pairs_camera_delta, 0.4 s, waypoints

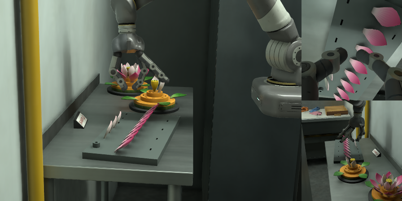R -73 -57 1740, 4 99 15, 99 -5 10, 14, tips 0 -19 176, 30 121 160, 0 17 178, -30 125 157. Base. Camera 527, 2 -97 -25

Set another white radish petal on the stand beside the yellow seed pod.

position x=-28 y=+46 z=-79 rotation rx=-2.2 ry=+18.8 rz=+4.9 grip=+1 thumb thumb_x=+0 thumb_y=+0 thumb_z=+0 index index_x=+0 index_y=+4 index_z=-4 middle middle_x=+0 middle_y=+0 middle_z=+0 ring ring_x=+0 ring_y=+1 ring_z=+0 | base forward=+0 left=+0 turn_left=+0.0
